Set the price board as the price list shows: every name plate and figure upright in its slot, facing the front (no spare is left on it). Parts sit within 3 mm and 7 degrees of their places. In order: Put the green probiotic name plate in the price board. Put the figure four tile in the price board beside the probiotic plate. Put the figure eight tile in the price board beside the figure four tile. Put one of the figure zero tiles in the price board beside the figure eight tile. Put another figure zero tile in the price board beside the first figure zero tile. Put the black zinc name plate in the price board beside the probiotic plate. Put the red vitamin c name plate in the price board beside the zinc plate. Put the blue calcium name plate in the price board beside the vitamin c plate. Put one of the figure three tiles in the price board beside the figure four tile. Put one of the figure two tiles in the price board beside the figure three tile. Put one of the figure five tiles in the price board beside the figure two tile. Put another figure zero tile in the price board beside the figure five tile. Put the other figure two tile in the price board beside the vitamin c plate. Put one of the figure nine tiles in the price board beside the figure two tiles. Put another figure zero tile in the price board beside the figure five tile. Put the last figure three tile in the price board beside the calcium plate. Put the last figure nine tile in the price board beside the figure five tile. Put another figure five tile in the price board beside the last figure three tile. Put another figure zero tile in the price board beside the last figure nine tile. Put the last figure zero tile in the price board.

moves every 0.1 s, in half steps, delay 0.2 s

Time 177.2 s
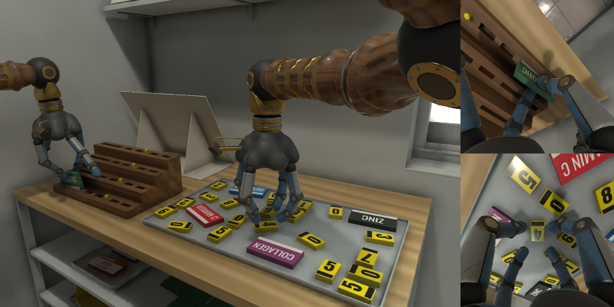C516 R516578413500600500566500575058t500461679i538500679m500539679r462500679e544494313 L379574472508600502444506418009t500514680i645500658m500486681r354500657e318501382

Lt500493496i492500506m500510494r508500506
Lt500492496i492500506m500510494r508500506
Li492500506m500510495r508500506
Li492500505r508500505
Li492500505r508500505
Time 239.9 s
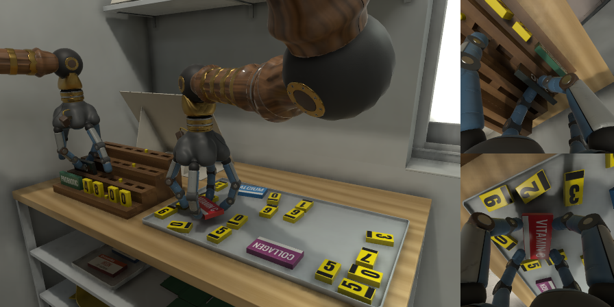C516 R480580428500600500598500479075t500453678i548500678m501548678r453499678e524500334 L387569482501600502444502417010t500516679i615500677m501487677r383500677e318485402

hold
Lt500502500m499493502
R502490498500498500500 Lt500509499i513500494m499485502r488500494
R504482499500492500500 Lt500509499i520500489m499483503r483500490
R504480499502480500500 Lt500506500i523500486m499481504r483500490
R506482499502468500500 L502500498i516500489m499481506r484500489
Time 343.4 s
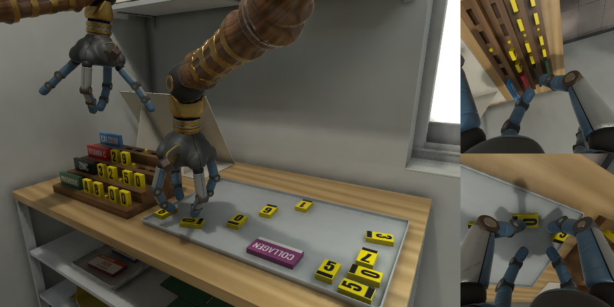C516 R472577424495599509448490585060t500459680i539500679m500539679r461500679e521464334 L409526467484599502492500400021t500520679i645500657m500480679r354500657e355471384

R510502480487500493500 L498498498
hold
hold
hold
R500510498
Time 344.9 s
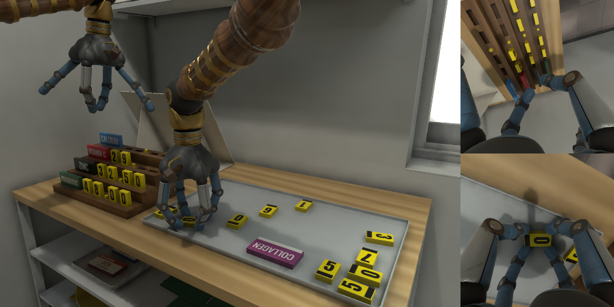C516 R474586420500600500447500585046t500467679i533500679m500533680r467500680e517464339 L408526467483599502492500400021t500520679i645500657m500480679r354500657e355471384

Rm501493497r507499497 L501496496500498498500
Ri495502498m502495498r505497498 L514486484502492492500
Ri496504499r504496499 L529476469503486484500
R499492496m503496499 L546478455506474473500
R499482496 L562488442504462464500
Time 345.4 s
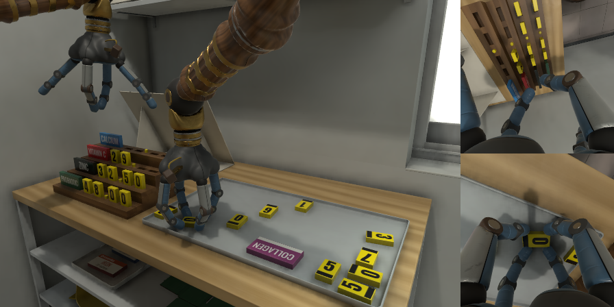C516 R474586420500600500447500585044t500467677i531498677m498530677r470501677e516464339 L412523464490599502498502400021t500520679i645500657m500480679r354500657e356473381

R501464496 L569496435496458462500e513526441
R503448497503500505500e535488489 L571504435489458465500e512518453
R505448495511502517500t500504498i495504498m504496498r504495498e560482470 L561508445483464472500
R506454493518502528500e576478453 L553512454482472480500
R506456489522502533500e579474445 L548510459481476484500
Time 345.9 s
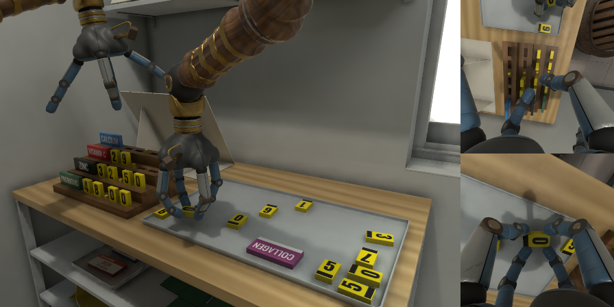C516 R474576419495600504448494585044t500467678i531499678m498531678r470501678e525461334 L431523448520598499534492406021t500520679i646500657m500480679r354500657e359480365

R509456486523504538500e575474438 L550512456477476485500
R508458483522504541500e560486421 L551516454472476488500
R508456483523506544500e540500408 L553518452470476489500
R508452481524510548500i495505498m505496499r504494499e528508400 L558520449463476492500
R508446479522514552500 L563524446456476495500
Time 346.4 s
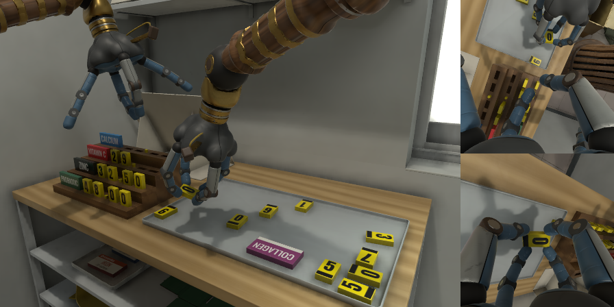C516 R475564417462589526459459582044t500467677i531499678m499531677r470501677e543457313 L446527436534592483553466422021t500520679i646500657m500480679r354500657e362480363

R508440479513522554500 L565528444451478500500
R508436481505526554500t500504499m506495498 L565530444450480504500
R501444486499522541500 L553528452467488503500
R496456491495516523500 L536520465485494501500
R493474496494508511500 L516510481496498499500
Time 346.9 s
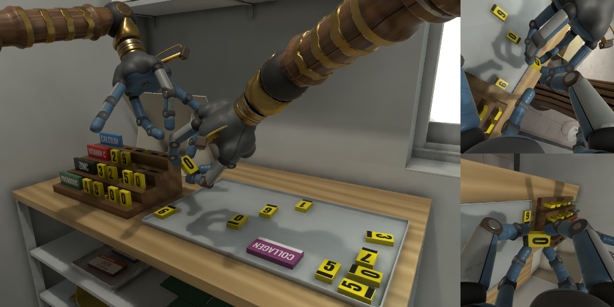C516 R476549412436564543496441581044t500467678i531499678m499531678r470501678e544461291 L463534421539581456566442452021t500520679i646500657m500480679r354500657e368477370

hold
L498500498
R498500500502500502500
hold
hold
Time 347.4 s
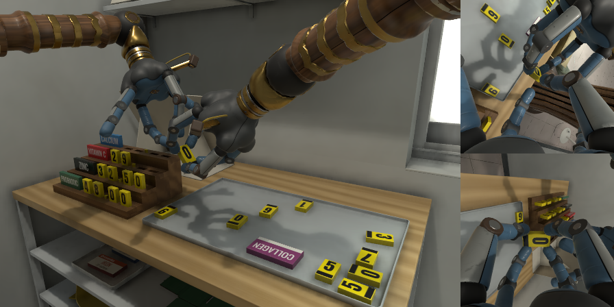C516 R476545412434560545504444583044t500467678i531499678m499531678r470501678e543461287 L466536418539579453566440455021t500520679i646500657m500480679r354500657e371477371

R497498497
L496498499
L494498501
R494498499
L496498499
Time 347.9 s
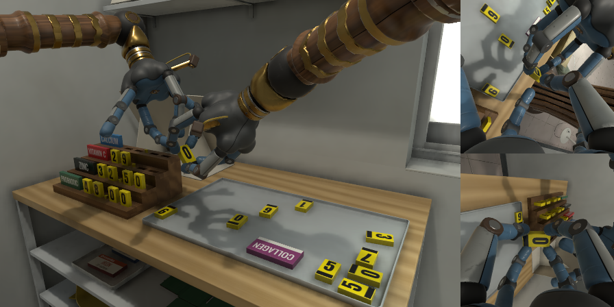C516 R476545412434560545505443582044t500467678i531499678m499531678r470501678e542462286 L466536418539579453566440455021t500520679i646500657m500480679r354500657e370477371

hold
hold
L505508495498500502500
L514518491
L515522489
L511520488
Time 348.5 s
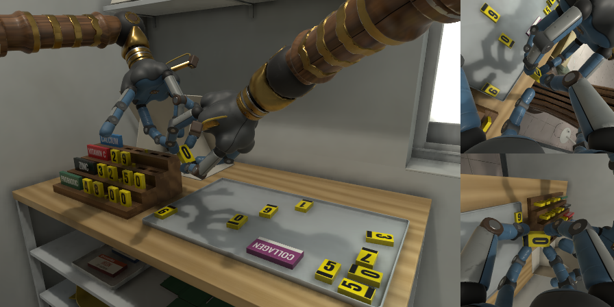C516 R475545412434560545505443582044t500467678i531499678m499531678r470501678e542462286 L467536418539579453566440455021t500520679i646500657m500480679r354500657e371477371

L506514489
L504510493t500497500m500503500
L501506496t500495500m500505500
Rt500503498i497504498m504496498r504496498 Lt500495500m500505500
R496496499t500501500i499501500m502499500r501498500 L498498498t500495500m500506500
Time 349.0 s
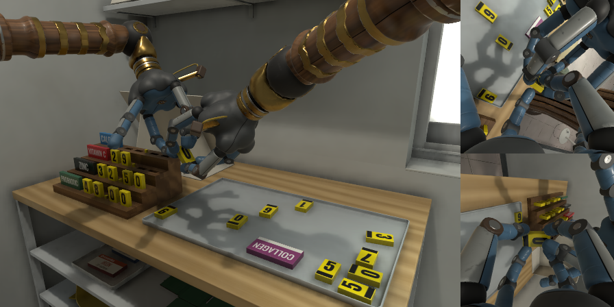C516 R475545412434560545505443582044t500467678i531499678m499531678r470501678e542462286 L470542415539579452567440455018t500518679i646500657m500481679r354500657e373476372

Rt500499500i501500500m500501500r499500500 Lt500500499m500506500
R498496498t500499500i501500500m500502500r498500500 Lt500501500m500506500
Rt500498500i502501500m500502500r498499500 L496498499t500496498i500500501m500504497r501500501
Rt500498500i502501500m501503500r498499500 Lt500491497i497500503m500507495r505500504
R498496498t500498500i503501500r498499500 Lt500490495i492500506m500507494r507500506
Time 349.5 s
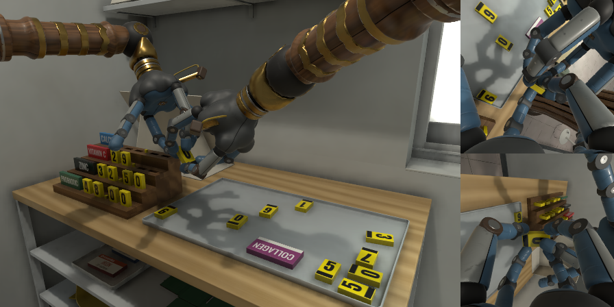C516 R475545412434560545505443582047t500466678i532498678m498532678r468502678e543462286 L470542415539579453567440455010t500517679i646500657m500488680r354500657e373476372

R508490491t500498500m501503500r497500500 L494502501t500492496i492500506m500509494r508500506
R520484482i503501500m500504500r496500500 L489504506t500494497i492500506m500510494r508500506
R532476476t500498501i503501501m501504501r496499501 L481498514i492500506r508500506
R544474475497500497500i503501501r497499501e530472482 L473488523502502500500i492500505r508500505
R569486476484506490500e551452501 L465484529517516506500i492500505r508500505
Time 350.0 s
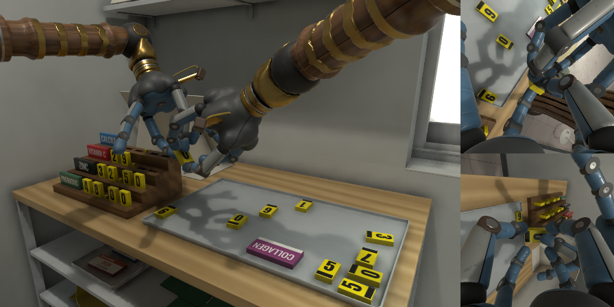C516 R479542409434560545505443582054t500463678i536500678m499537678r464501678e545460282 L469543416539579452567440455008t500513679i636500665m500486679r364500665e372476372

R592504479471512484500t500499500r498500500e563438520 L462484533533530509500i492500505r508500505
R601516485463518480500i501500500 L461484537541540511500i492500504r508500505
R599522488459524479500r499500500 L459488538543548511500i492500504r509500505
R598524490459530479500 L459490540543554509500i493500504r507500504
R596528490462532478500 L459494538541556507500e482498508
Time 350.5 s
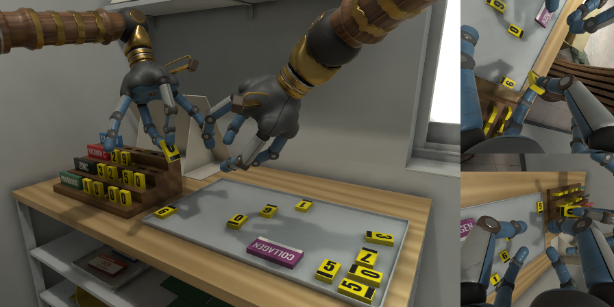C516 R502543404447577536509463592058t500461679i538500679m500538679r461500679e560445286 L459539426524591466555458428008t500513679i624500673m500486679r376500673e370476374

R596532490463536480500 L460496536540556504500i495500503r504500502e477502501
R594534491465540480500 L460500534540556504500e476506489
R591536493467542481500 L462504533538558502500
R590538492471544482500e500494549 L466506536539558500500
R590540492473548482500e494500548 L466512534539556500500
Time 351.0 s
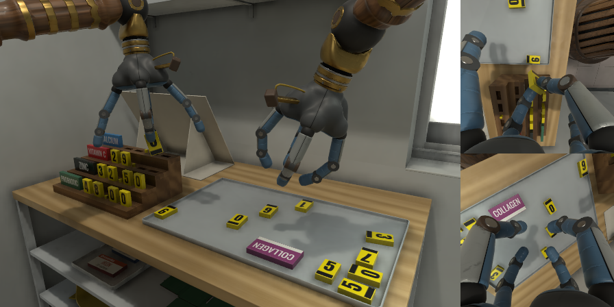C516 R530553401472594519537492592058t500461679i539500679m500538679r461500679e564438297 L448539437509599495509494401008t500513679i616500677m500486679r383500677e363478371

R589542494477552483500e488508547 L468516534539556500500
R585546494481554486500e482514545 L470522535541556499500
R583548493483554484500 L474530535539552498500
R581552493485554485500 L486546536529534498500
R577554494489552485500 L497560534516516499500
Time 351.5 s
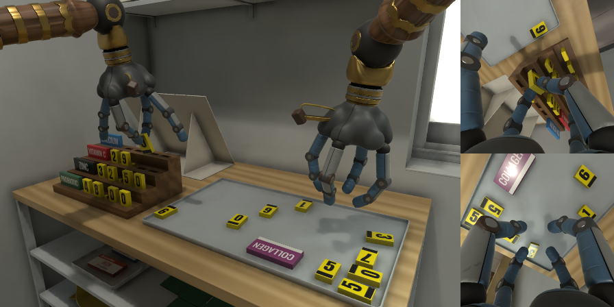C516 R556565400491599506576503565058t500461679i539500679m500538679r461500679e561440308 L440544449515596524457529414008t500513679i616500677m500486679r384500677e358483353

R558550496494532491500 L503552525
R538538496499512494500 L503534515
R515518495501502496500 L501516504502500498500
R501502494
hold
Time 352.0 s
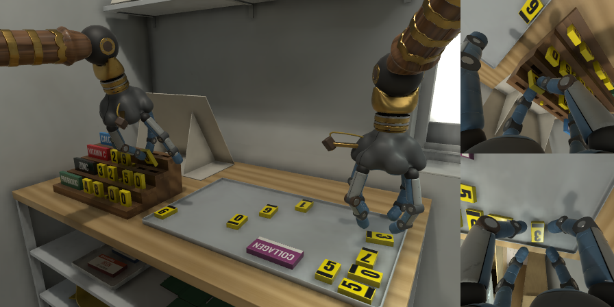C516 R573578398499600500592501538058t500461679i539500679m500538679r461500679e554445316 L441556456518593532448537423008t500513679i616500677m500486679r384500677e358483355

R497498497
hold
hold
R498498502 L498502500
R497498503
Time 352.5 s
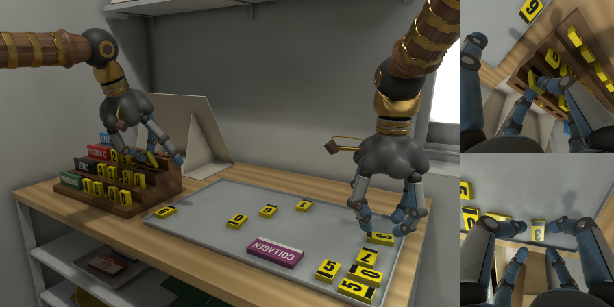C516 R573578398500600500592500539058t500461679i539500679m500538679r461500679e554445316 L441556456519593533448538424008t500513679i616500677m500486679r384500677e358483354

L498498498
L498498498
hold
hold
R510498502504500493500e502494511 L497506497496502501500
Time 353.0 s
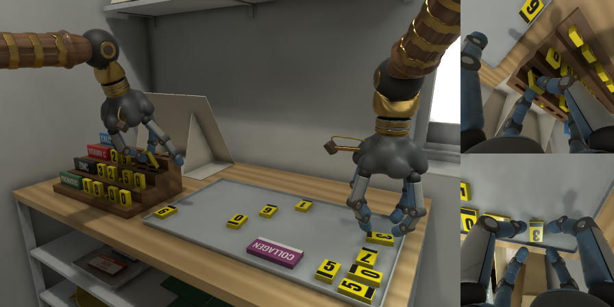C516 R573578399500600500592500539058t500461679i539500679m500538679r461500679e554445316 L441556456519593533448538424008t500513679i616500677m500486679r384500677e358483355

R523500507507500485500e504494509 L495510497493502503500
R529502510508500483500 L494508499495502503500
R527506510508500483500 L496502501500502502500
R522512505505500485500 L496500499502500502500
R512516501504500491500 L497500497505496505500
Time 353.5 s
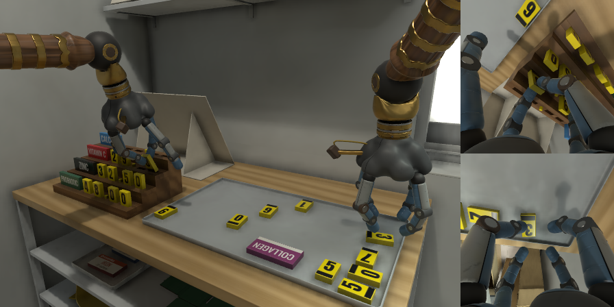C516 R580579401511599505592488538058t500461679i539500679m500538679r461500679e555445317 L440558456517594530446534423008t500513679i616500677m500486679r384500677e358482358

R504512499 L503502495509492514500
L508504490514490521500
R498502500500500498500 L508502490511494515500
R496502499 L501498494
R489502504t500498501 L496498499496500501500
